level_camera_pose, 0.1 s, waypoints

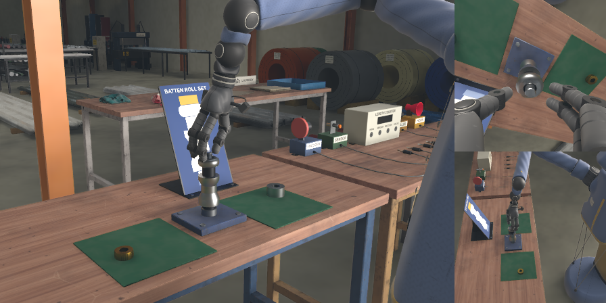R -49 307 1193, -22 97 6, -48 -5 -87, 65, tips 0 -44 176, 15 45 178, -15 42 178. Base. Camera 508, 0 25 97, 100 -1 0
R488577548478597506452495413065t500500500i500500500m500500500 B500500500

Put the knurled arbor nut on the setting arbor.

R483569543480598505462497408070t500498500i500502500m500503500
